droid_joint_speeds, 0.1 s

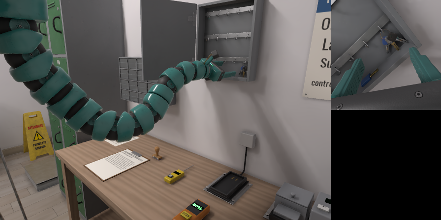R joints 45 12 18 25 14 -15 47, 507 -824 549, 54 -84 0, -74 -48 -47, 75. Torso joints 835. Camera -449 -550 616, 97 0 -26, 0 -100 0

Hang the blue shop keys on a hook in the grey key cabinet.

[-0.05, 0.00, 0.06, -0.01, 0.04, 0.01, 0.07, 0.32, 0.000]
